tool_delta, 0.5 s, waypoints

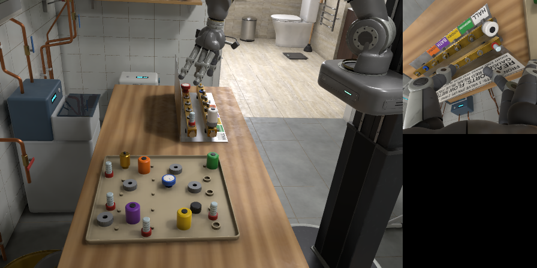R 41 457 1331, -12 99 3, -48 -3 -87, 61, tips 0 -43 176, 30 123 159, 0 41 178, -30 123 159. Base. Camera 677, 3 47 88, 100 -6 0

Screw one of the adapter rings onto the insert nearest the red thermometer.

R558626515507503567501t500500500i500502498m500500500r500502498 B500500500
